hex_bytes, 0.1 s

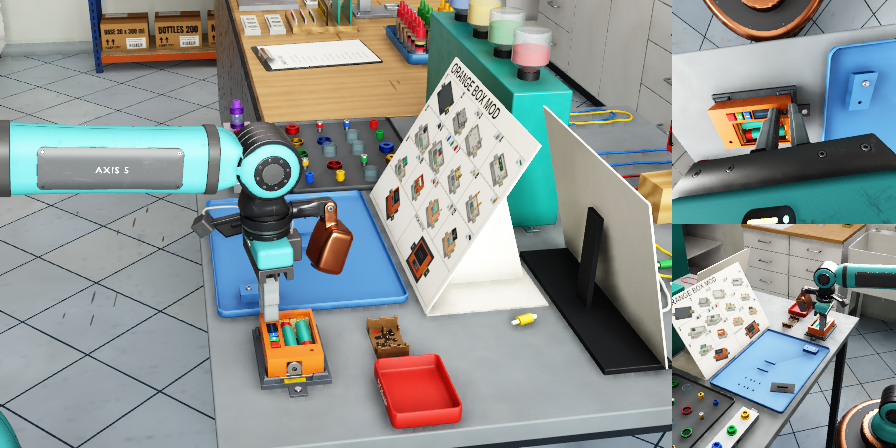R -88 701 1126, 0 100 0, -28 0 96, 14. Camera 756, 0 45 89, 100 -1 0

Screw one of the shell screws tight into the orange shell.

80180B7FF80080F561DE8
